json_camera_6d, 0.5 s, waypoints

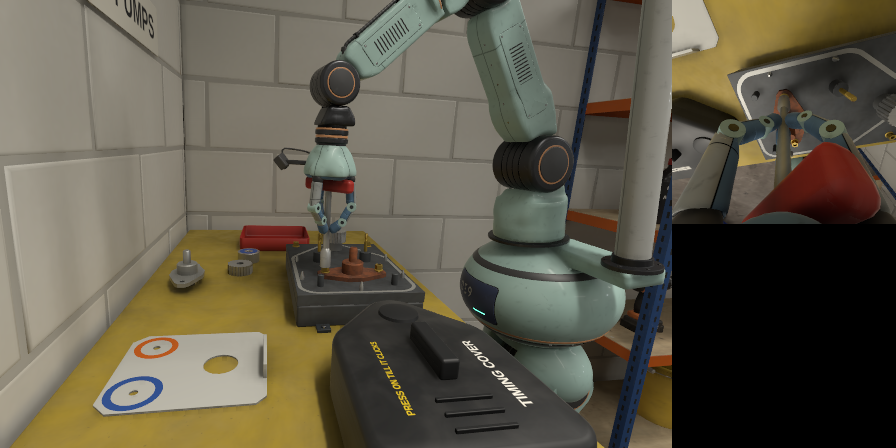R -17 3 710, -5 98 21, 53 -15 84, 6, tips 0 -11 146, 10 4 146, -10 5 145. Base. Camera 1161, 5 -98 -21
{"arm": {"position": [-0.017, 0.003, 0.710], "rotation": [-0.847, -0.155, 0.508, 0.529, -0.150, 0.836], "gripper": 0.006, "thumb": [0.000, -0.011, 0.146], "index": [0.010, 0.004, 0.146], "middle": [-0.010, 0.005, 0.145]}, "base": [0.000, 0.000, 0.000]}

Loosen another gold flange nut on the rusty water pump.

{"arm": {"position": [-0.017, 0.008, 0.711], "rotation": [-0.847, -0.155, 0.508, 0.528, -0.150, 0.836], "gripper": 0.005, "thumb": [-0.003, 0.006, 0.135], "index": [-0.011, -0.009, 0.129], "middle": [0.009, -0.007, 0.132]}, "base": [0.000, 0.000, 0.000]}
